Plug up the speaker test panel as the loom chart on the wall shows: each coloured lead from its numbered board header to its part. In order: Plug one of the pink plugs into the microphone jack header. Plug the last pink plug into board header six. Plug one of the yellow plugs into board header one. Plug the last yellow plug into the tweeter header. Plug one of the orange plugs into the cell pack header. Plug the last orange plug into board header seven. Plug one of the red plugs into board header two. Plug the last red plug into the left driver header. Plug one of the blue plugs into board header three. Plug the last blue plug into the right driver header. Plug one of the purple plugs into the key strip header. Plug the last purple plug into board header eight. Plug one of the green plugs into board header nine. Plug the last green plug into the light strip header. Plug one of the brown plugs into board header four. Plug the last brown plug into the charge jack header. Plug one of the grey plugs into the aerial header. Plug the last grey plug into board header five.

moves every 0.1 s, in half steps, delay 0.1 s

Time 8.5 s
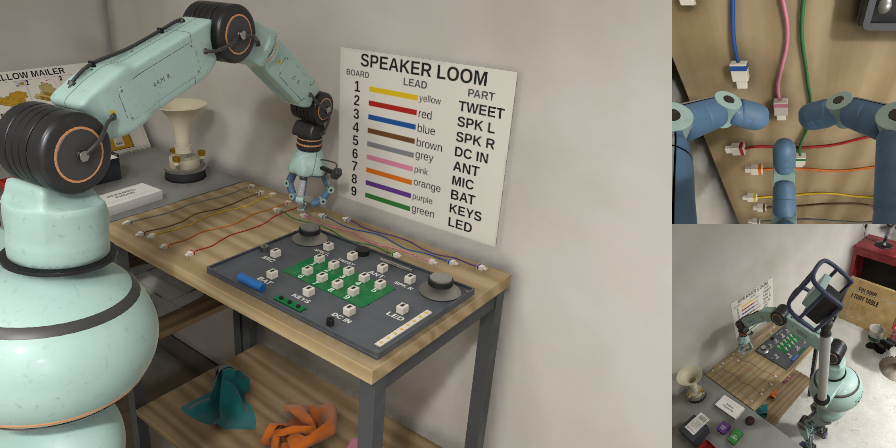C522 R483641618494600505405495470025t500479633i518510633m483510633e447532553

R501500502
hold
R500502500
R498510501
R498518501499498498500
R500522503
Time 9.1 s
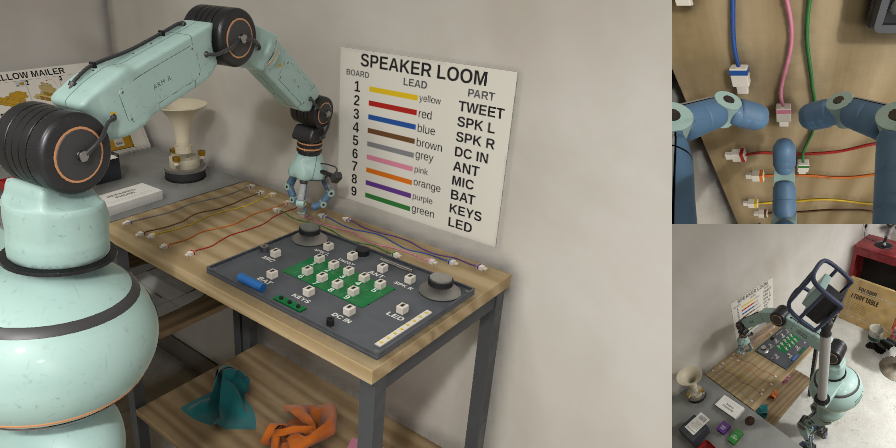C522 R483643618494600505405496470025t500479633i518510633m483510633e447533554

R500524500
R500516500
R500506500
hold
hold
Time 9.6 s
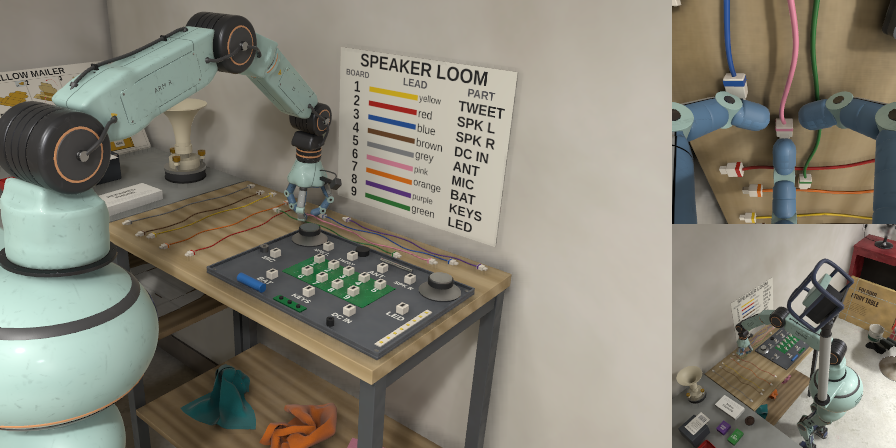C522 R483646618495600505405497470025t500480632i518510633m483510633e447535555

R500504500m499500500
hold
hold
Rt500499501
hold
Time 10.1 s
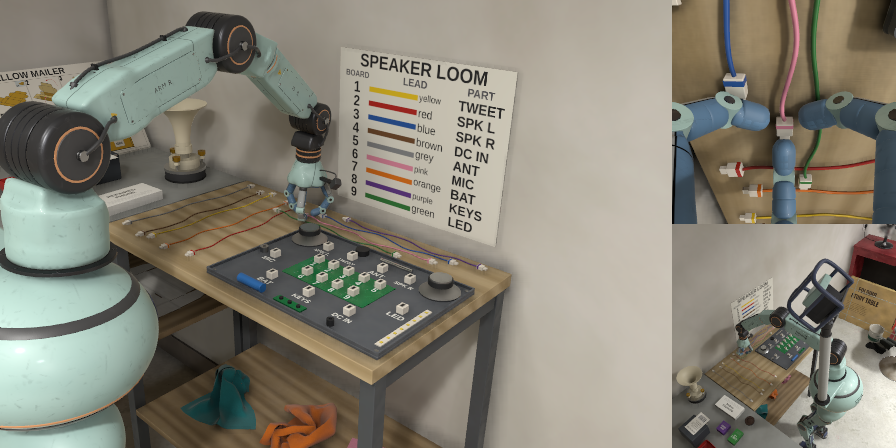C522 R483646619495600505405497470025t500480632i518510633m482510633e447535555

R500502497
hold
hold
R500504500t500505501i496498500m504498500
R500504500501500502500t500505500
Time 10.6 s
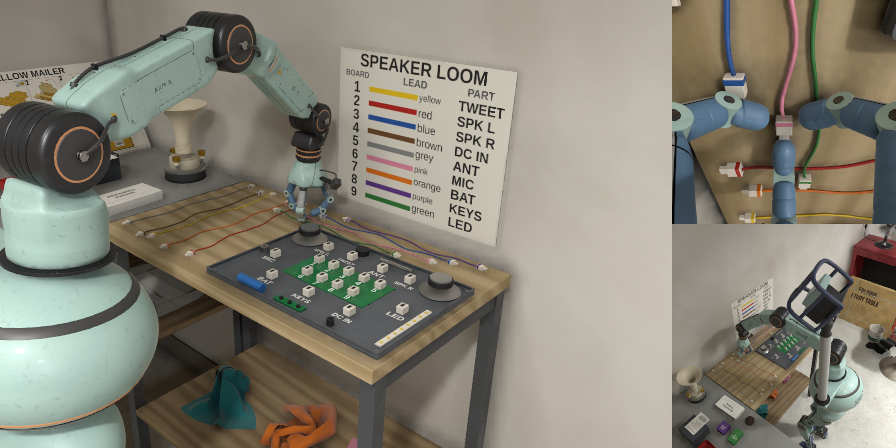C522 R483646618495600505405497469025t500480633i518510633m482510633e447535555

Rt500505500i496498500m505498500
Rt500504500i496498500m505497500
Rt500504500i496497500m504497500
Rt500499500i499500500m501499500
Rt500503497i495497496m506497496
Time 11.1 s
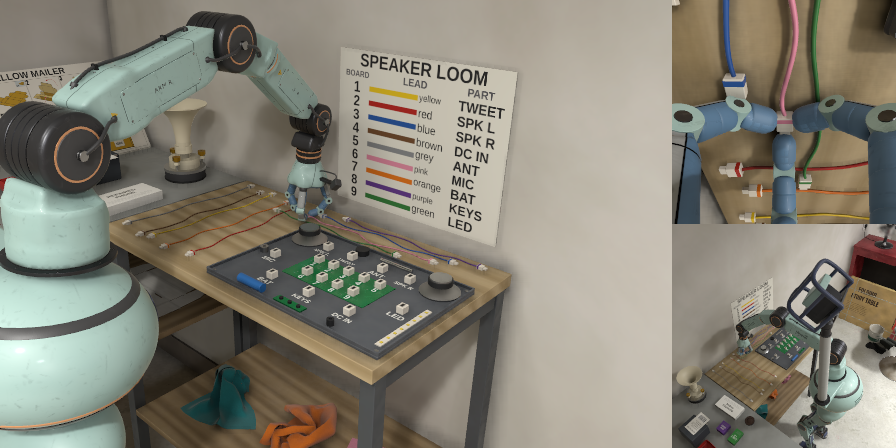C522 R483646618495600506405497469014t500486633i513508633m487508634e448535554

Rt500507494i490494491m511494491
Rt500510493i487492489m514492489
Rt500507496i490494493m510494492
Rt500505497i493495495m507496494
Rm507497495
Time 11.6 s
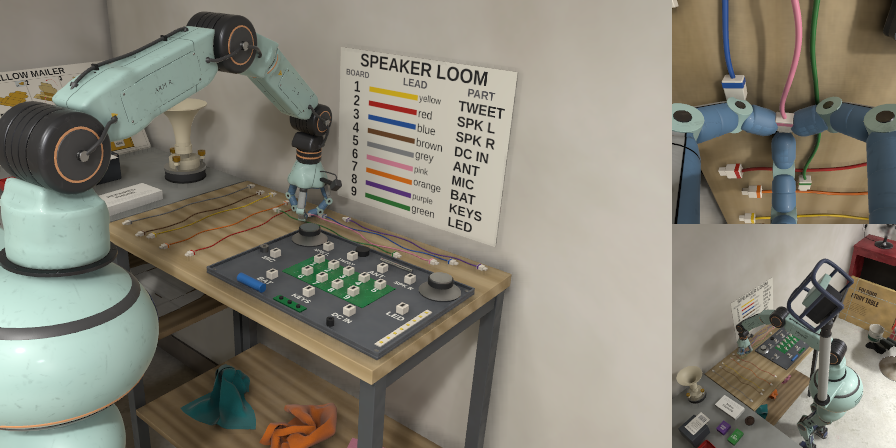C522 R483646618495600506405497469010t500487631i511507631m489506632e448535554

hold
Rt500506496i491494494m509496493
Rt500508496i490493493m510494492
Rt500508495i489492492m511494491
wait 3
Ri490492493
Rt500507496i491493494m510495493
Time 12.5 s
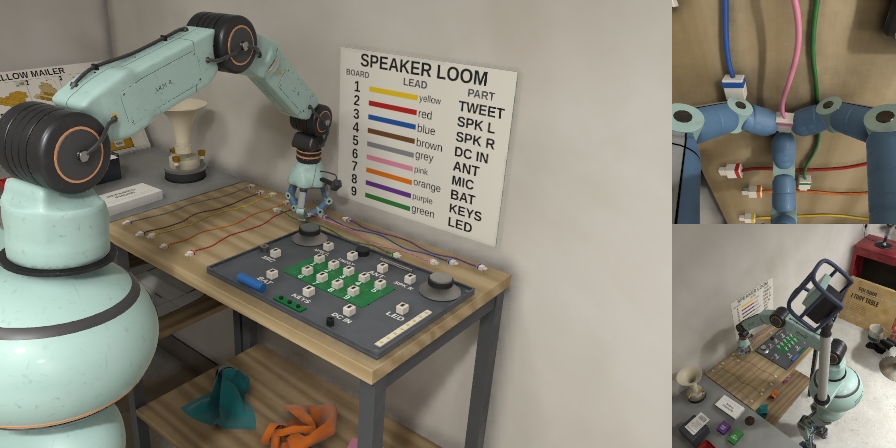C522 R483646618495600506405497469010t500487631i511507631m489506632e448535554

hold
Rt500506496i492493494m508496493
Rm508496493
Rt500505497i493493495
Rt500504497i495495496m506497495
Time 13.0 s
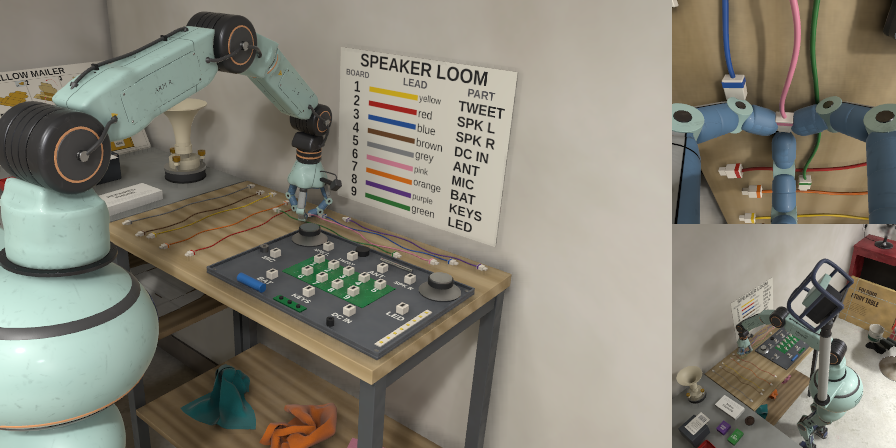C522 R483646618495600506405497469010t500487631i512507631m490506632e448535554

Rt500501499i498498499m502499499
Rt500499500i501501500m499501500
Rt500497500i502502500m497502500
Rt500495500i504502500m495503500
Rt500494500i505503500m494503500
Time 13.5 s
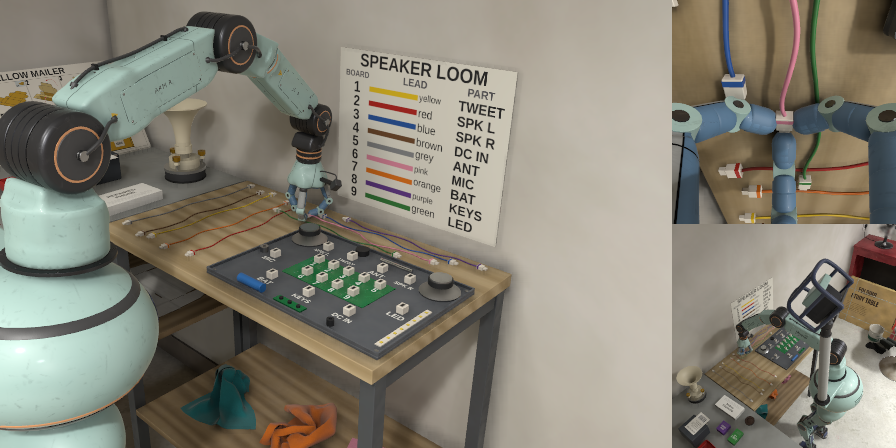C522 R483646618495600506405497469014t500484631i513508632m488507632e448535554

Rt500495501i504502501
Rt500498501m497502501
hold
hold
R500500500
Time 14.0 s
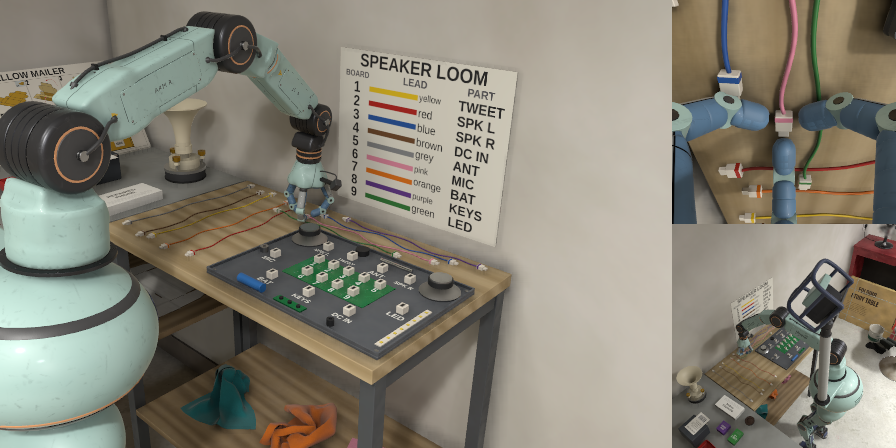C522 R483646618495600506405497469025t500479632i517510632m483510633e448535554

hold
hold
R500498500
R500494500t500499501
R500486500t500500501
R502480499t500501500
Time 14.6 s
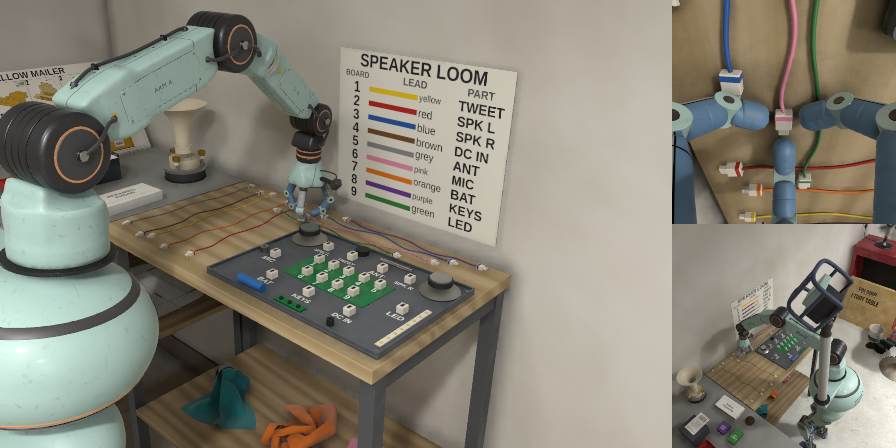C522 R483645618495600506405497469025t500479633i518510632m482510633e448534554

R505476496t500501499
R506478495498500501500
R505486496
hold
hold
